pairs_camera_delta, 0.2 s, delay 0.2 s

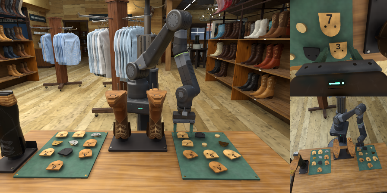R 199 199 1021, 0 96 29, -100 -2 7, 70. Base. Camera 1209, -1 -96 -28

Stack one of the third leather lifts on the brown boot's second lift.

position x=+0 y=+0 z=+0 rotation rx=+0.0 ry=+0.0 rz=+0.0 grip=-24 | base forward=+0 left=+0 turn_left=+0.0
